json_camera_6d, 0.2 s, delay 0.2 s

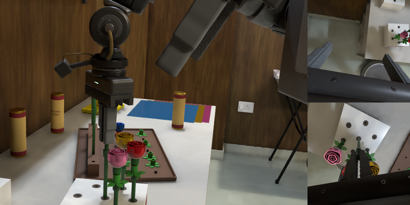R -90 65 760, -6 97 24, -55 -23 81, 6. L 32 -49 384, -53 78 33, 26 -22 94, 110. Base. Camera 451, 6 -97 -24
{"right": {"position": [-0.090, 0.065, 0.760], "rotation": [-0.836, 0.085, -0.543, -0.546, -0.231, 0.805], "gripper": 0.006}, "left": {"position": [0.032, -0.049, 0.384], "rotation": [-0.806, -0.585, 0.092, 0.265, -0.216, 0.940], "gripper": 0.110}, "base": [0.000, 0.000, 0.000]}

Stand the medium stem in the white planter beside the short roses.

{"right": {"position": [-0.091, 0.074, 0.762], "rotation": [-0.836, 0.085, -0.543, -0.546, -0.231, 0.805], "gripper": 0.000}, "left": {"position": [0.032, -0.049, 0.384], "rotation": [-0.806, -0.585, 0.092, 0.265, -0.216, 0.940], "gripper": 0.110}, "base": [0.000, 0.000, 0.000]}
